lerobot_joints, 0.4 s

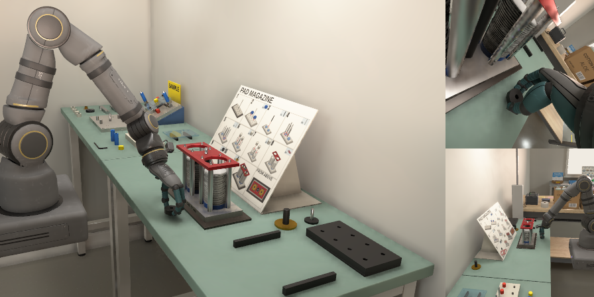R joints -19 10 -25 137 -60 35 120, 374 -130 873, 0 0 -100, 26 -97 0, 28, tips 13 18 105, 20 59 106, 6 59 105. Torso joints 525. Base. Camera 8 -1090 1340, 44 85 -29, 89 -46 3
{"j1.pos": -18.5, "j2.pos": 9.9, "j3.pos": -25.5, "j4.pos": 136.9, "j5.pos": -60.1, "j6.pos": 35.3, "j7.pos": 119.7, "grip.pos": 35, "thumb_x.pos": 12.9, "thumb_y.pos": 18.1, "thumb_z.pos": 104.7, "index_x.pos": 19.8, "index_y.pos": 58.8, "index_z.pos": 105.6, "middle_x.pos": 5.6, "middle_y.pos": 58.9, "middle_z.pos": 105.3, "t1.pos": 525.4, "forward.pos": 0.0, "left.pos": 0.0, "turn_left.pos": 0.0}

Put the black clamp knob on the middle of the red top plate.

{"j1.pos": -18.3, "j2.pos": -6.9, "j3.pos": -24.7, "j4.pos": 134.7, "j5.pos": -53.2, "j6.pos": 46.4, "j7.pos": 99.3, "grip.pos": 16, "thumb_x.pos": 14.0, "thumb_y.pos": 29.0, "thumb_z.pos": 102.6, "index_x.pos": 19.0, "index_y.pos": 53.0, "index_z.pos": 104.4, "middle_x.pos": 5.5, "middle_y.pos": 53.5, "middle_z.pos": 103.9, "t1.pos": 525.4, "forward.pos": 0.0, "left.pos": 0.0, "turn_left.pos": 0.0}
